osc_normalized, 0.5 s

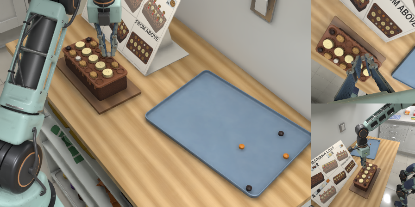R 490 377 127, 0 0 -100, 82 -57 0, 15. Base. Camera -61 -625 1066, 41 56 -72, 81 -59 0

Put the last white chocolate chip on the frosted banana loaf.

[0.000, 0.003, -0.117, 0.000, 0.000, 0.000, 0.82, 0.000, 0.000, 0.000]
